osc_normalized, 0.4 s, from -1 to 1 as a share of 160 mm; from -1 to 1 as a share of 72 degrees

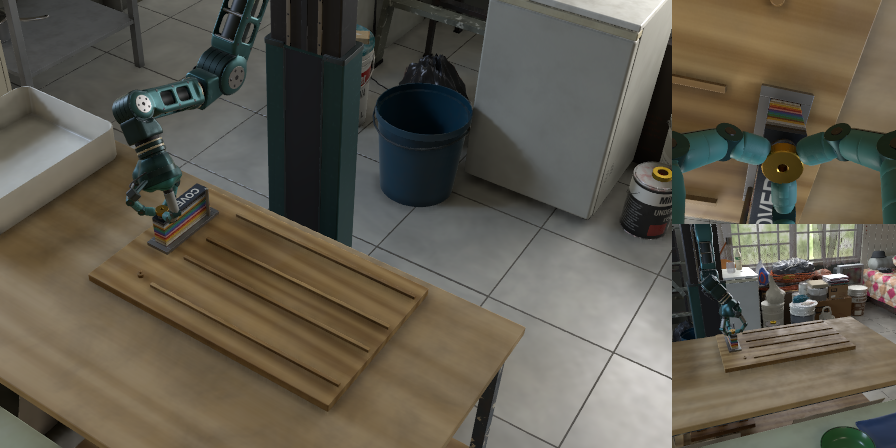R 540 4 100, -1 0 -100, -39 -92 1, 22, tips 0 -20 135, 17 10 135, -17 10 135. Base. Camera 1698 1014 1326, -69 -35 -64, -48 88 3

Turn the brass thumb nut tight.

[-0.002, 0.008, 0.002, 0.005, 0.002, -0.680, 0.90, 0.000, -0.008, 0.001, 0.008, 0.004, 0.002, -0.006, -0.001, 0.003, 0.000, 0.000, 0.000]
